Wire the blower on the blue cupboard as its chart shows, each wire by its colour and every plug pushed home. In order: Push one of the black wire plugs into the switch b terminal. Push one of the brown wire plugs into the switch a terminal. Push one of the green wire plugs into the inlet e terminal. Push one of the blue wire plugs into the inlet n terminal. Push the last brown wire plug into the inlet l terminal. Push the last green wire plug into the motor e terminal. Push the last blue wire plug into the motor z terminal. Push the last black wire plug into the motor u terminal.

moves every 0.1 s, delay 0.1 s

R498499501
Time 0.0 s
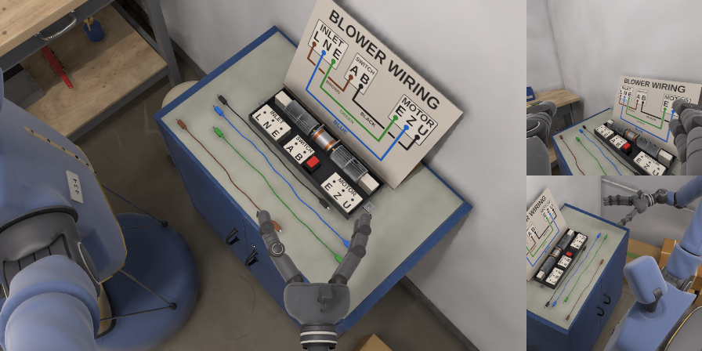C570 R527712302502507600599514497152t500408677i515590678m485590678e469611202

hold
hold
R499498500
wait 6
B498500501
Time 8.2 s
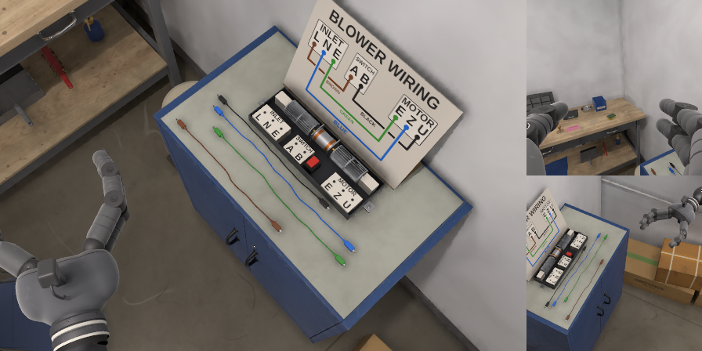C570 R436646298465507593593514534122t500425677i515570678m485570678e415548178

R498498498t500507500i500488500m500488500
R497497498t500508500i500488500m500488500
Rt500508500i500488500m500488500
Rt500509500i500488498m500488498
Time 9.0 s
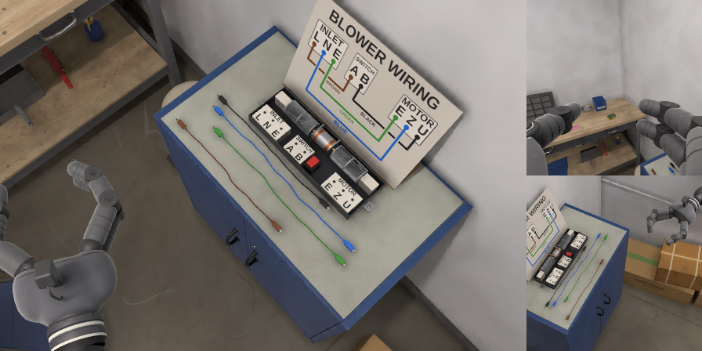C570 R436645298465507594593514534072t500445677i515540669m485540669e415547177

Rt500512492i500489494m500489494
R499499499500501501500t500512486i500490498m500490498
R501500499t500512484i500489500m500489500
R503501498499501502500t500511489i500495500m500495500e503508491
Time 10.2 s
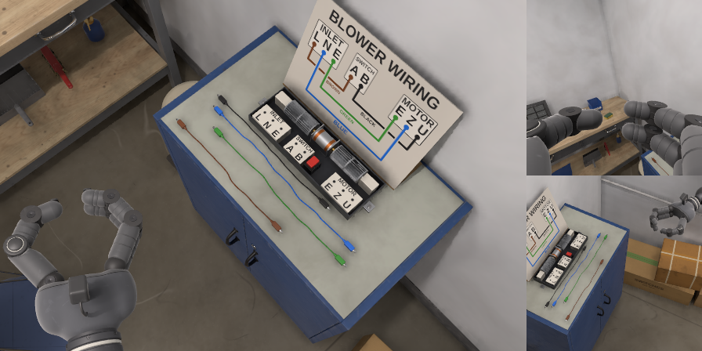C570 R444650294473507596593527524023t500475658i515520660m485520660e415553168

R513510494497506508500t500501500i500501500m500501500e502518480
R514511494497506508500t500501500i500501500m500501500e502519479
R514513494497506509500e503522479
R515514494497506510500e503523479
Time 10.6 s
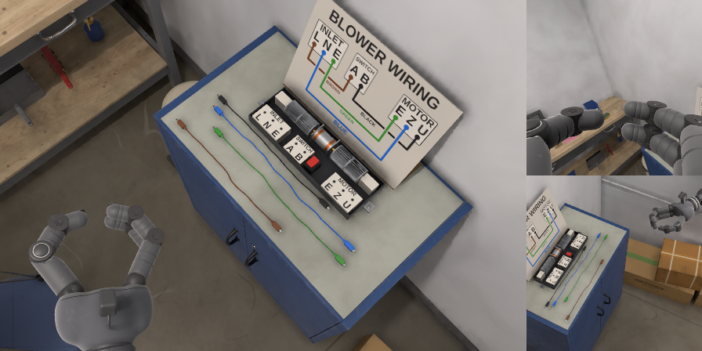C570 R450655292480508598591538516021t500477658i515520660m485520660e415560161

R515517494497507511500e503524479
R515517494496507511500e503525479
R515519495496507511500e503526479
R515521495496507512500e504528480
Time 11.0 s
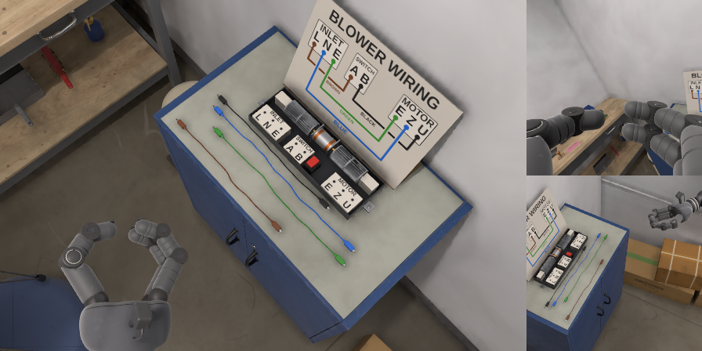C570 R458663289487509599584553506021t500477658i515521660m485521660e416569152

R515523496496507513500e505531481
R515524497496506514500e505532482
R514525499496507514500e506533484
R514527500496507515500e506533484
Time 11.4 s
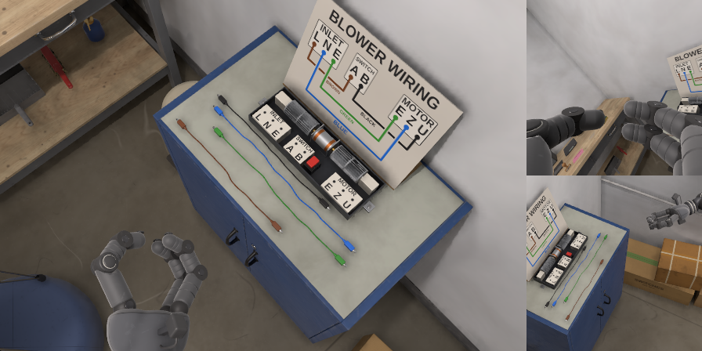C570 R465673287494512599573569497021t500477658i515521660m485521660e417581144

R512527502496507515500e507534486
R511529503496506516500e508535488
R511531505496506516500e509536490
R510532507496506516500e510537492
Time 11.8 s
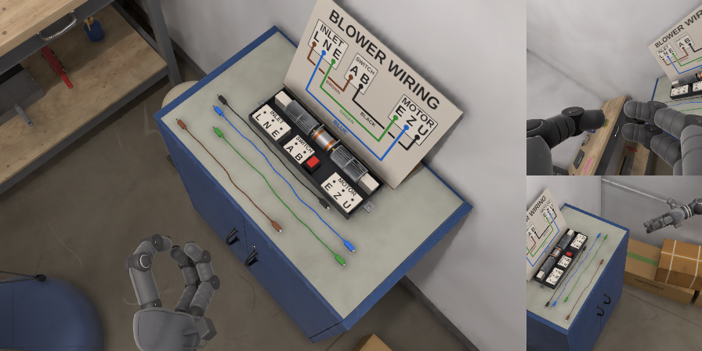C570 R471686288499515599554583488021t500477658i515521660m485521660e420594138

R507533509496506517500e511537495
R506532511495505517500e511535497
R505533513495505517500e512536499
R504533515495505517500e512537500
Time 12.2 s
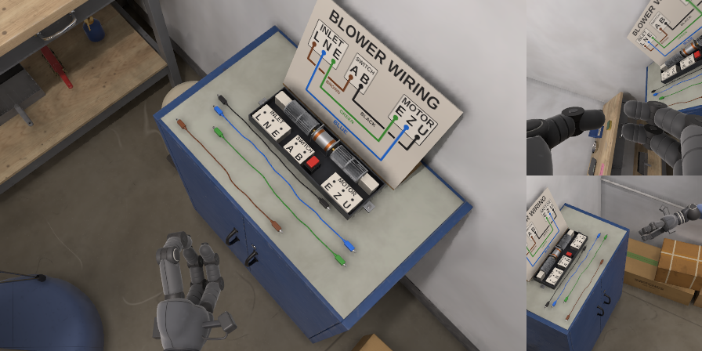C570 R475700292502520598531593480021t500477658i515521660m485521660e424610136

R501534517494505517500e513536503
R500533519494504516500e514534506
R499532521494504516500e516534510
R497531522494503516500e515533510
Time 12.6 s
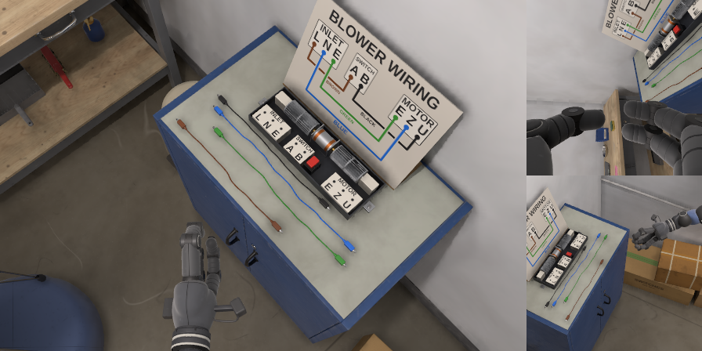C570 R477715300502527596506596473021t500477658i515521660m485521660e430625137

R495529524493503516500e516530513
R494529525492503515500e516530514
R493528526492503515500
R493525527492503514500
